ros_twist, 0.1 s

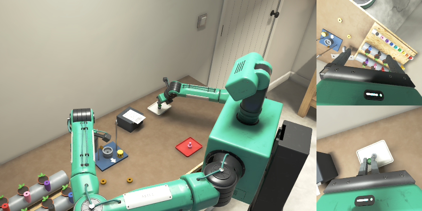R 609 -581 75, 50 -27 -82, -48 -88 0, 11. L 584 240 351, 0 0 -100, 0 100 0, 110. Base. Camera 14 989 1346, 28 -74 -61, -91 -41 7

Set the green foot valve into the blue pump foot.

right_twist: {linear: {x: -0.090, y: 0.214, z: 0.015}, angular: {x: 0.00, y: 0.00, z: 0.02}}
right_gripper: {position: 0.008}
left_twist: {linear: {x: 0.000, y: 0.000, z: 0.000}, angular: {x: 0.00, y: 0.00, z: 0.00}}
left_gripper: {position: 0.110}
cmd_vel: {linear: {x: 0.000, y: 0.000}, angular: {z: 0.00}}
